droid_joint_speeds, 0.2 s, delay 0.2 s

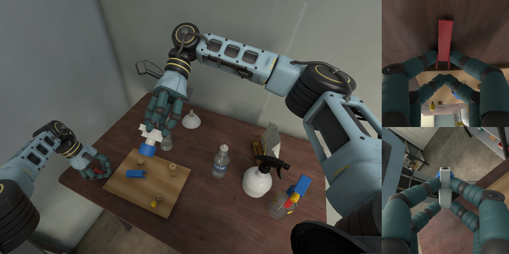R joints 86 38 -80 82 -38 95 -127, 416 -68 332, -58 59 -56, 77 18 -61, 6, tips 19 -11 130, 19 11 130, -19 13 130, -19 -13 130. L joints 70 3 -92 9 -67 82 -43, 564 134 25, -24 -36 -90, 73 -68 8, 11, tips 18 11 130, 19 -16 131, -19 -6 130, -19 5 130. Torso joints 708. Base. Head -23 47. Camera 128 -32 639, 63 -26 -73, -39 -92 0

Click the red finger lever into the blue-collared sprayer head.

[0.00, 0.01, 0.00, 0.01, 0.00, 0.00, 0.00, 1.00, 0.000, 0.000, 0.000, 0.000, 0.000, 0.000, 0.000, 0.000, 0.000, 0.000, 0.000, 0.000, 0.34, 0.74, -0.11, 1.50, 0.00, -0.14, 0.76, 1.00, 0.000, -0.006, -0.002, 0.000, 0.005, -0.005, 0.000, 0.011, -0.005, 0.000, -0.005, -0.005, 0.000, 0.000, 0.000, 0.00, 0.00, 0.00]
